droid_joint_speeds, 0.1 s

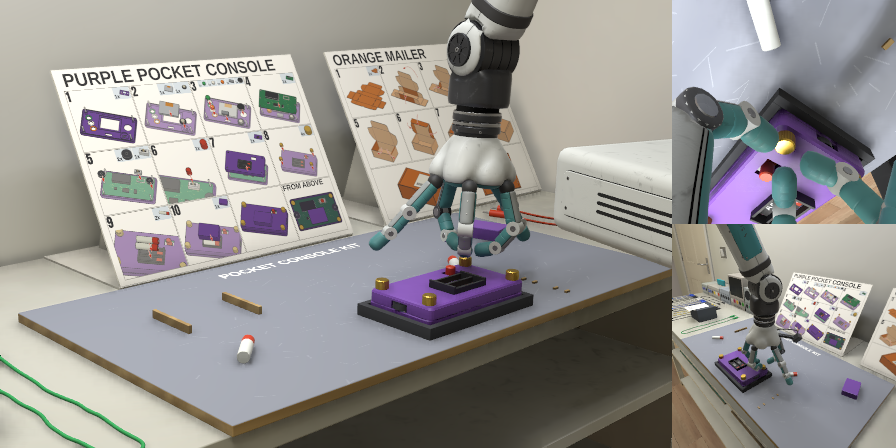R joints -14 26 128 9 28 -173, 444 116 60, -4 7 -100, -100 3 4, 23, tips 0 -20 132, 113 -37 129, 12 15 132, -11 16 133, -108 -35 133. Torso joints 709. Base. Camera -617 859 424, 86 -45 -25, -46 -89 2

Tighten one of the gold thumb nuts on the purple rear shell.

[0.00, 0.11, -0.02, 0.03, -0.09, -0.03, 0.85, 0.000, 0.000, 0.000, 0.000, 0.000, 0.000, 0.000, 0.000, 0.000, 0.000, 0.000, 0.000, 0.000, 0.000, 0.000, 0.000, 0.000, 0.000, 0.00]
